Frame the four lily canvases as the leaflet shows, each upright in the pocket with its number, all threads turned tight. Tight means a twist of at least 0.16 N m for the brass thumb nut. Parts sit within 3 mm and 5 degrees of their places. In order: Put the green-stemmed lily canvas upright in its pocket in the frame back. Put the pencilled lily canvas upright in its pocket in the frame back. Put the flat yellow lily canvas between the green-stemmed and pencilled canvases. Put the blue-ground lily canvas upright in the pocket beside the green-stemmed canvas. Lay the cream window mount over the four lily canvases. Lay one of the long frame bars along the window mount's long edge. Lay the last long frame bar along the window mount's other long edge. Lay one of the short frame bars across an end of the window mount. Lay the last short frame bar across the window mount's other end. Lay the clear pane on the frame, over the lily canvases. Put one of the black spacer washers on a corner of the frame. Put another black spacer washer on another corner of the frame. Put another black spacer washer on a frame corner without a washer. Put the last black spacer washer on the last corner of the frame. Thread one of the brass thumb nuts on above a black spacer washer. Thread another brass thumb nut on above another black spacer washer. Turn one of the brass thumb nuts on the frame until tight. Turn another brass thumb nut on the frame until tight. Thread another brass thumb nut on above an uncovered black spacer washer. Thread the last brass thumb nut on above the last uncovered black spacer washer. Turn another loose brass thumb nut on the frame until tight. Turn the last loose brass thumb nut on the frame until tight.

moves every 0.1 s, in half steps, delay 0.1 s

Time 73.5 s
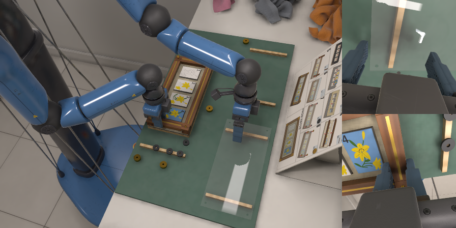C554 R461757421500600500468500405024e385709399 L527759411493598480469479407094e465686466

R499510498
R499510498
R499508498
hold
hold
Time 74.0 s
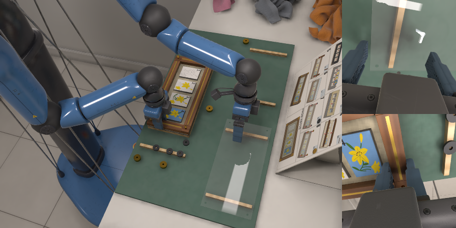C554 R461759421500600500468500405024e385709399 L527759411493598480469479407094e465686466

hold
R497500499498500501510
hold
hold
hold
R500500500
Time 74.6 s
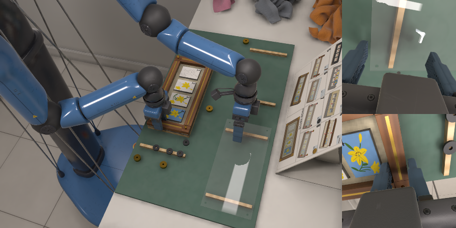C554 R461759421499600500468499405034e385709399 L527759411493598480469479407094e465686466

hold
R502486499500500500540
R501464497502500499540
R516460476504500499540
R544472442506500498532
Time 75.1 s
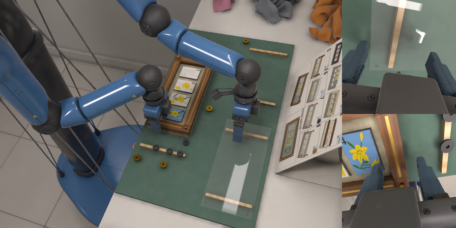C554 R461755420500600501468501405070e386709399 L527759411493598480469479407094e465686466

R563486415506500498500
R569496404507500497500
R572500400507500497500
R572500398507500497500
R572498398507500497500
